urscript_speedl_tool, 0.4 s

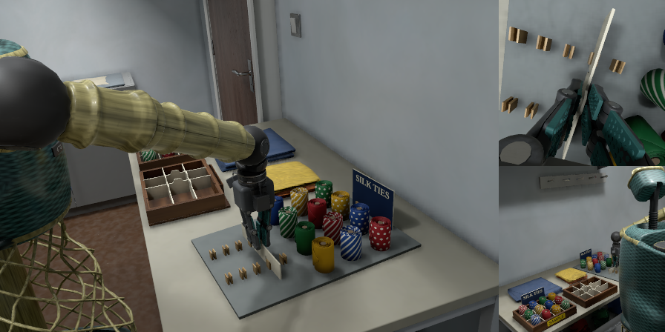R -33 568 860, 0 100 -1, 91 0 41, 12. Base. Camera 630, -4 41 91, 100 9 0

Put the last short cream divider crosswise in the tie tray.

speedl(in_tool([-0.002, 0.001, 0.016, 0.00, 0.00, 0.00]), a=5)
rq_move(228)
set_base([0.000, 0.000, 0.000])
